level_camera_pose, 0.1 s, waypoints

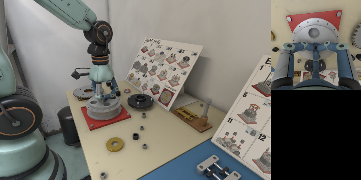R -124 280 506, -1 100 -1, 9 1 100, 8, tips 0 -13 131, 10 6 130, -10 6 130. Base. Camera 345, 0 42 91, 100 -1 0
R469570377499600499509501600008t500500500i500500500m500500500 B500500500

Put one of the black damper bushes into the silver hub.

R469570377500600500508501600000t500505497i494497496m505497496
